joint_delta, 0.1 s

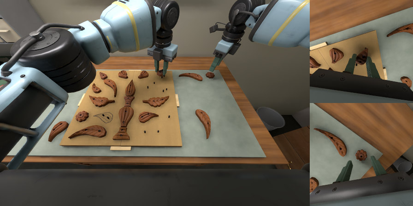R joints 136 33 -104 60 -78 88 -21, 662 -297 75, 0 0 -100, 74 -68 0, 55. L joints 129 -6 -89 45 93 -94 20, 625 -28 74, -1 0 -100, -51 -86 0, 30. Torso joints 296. Base. Head 0 55. Camera 219 1 386, 57 0 -82, 0 -100 0

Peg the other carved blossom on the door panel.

L500500500501500500500470 B500500500
